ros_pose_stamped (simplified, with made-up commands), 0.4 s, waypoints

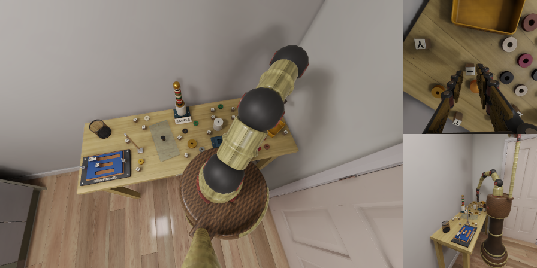R 80 -644 73, 0 2 -100, -4 100 2, 29. Camera 10 132 1069, 27 -34 -90, -79 -62 0
pose: {position: {x: 0.0800, y: -0.6441, z: 0.0727}, orientation: {x: 0.021, y: -1.000, z: -0.008, w: 0.002}}
gripper: {position: 0.0286}

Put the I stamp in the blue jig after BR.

pose: {position: {x: 0.0823, y: -0.6429, z: 0.0418}, orientation: {x: 0.021, y: -1.000, z: -0.008, w: 0.002}}
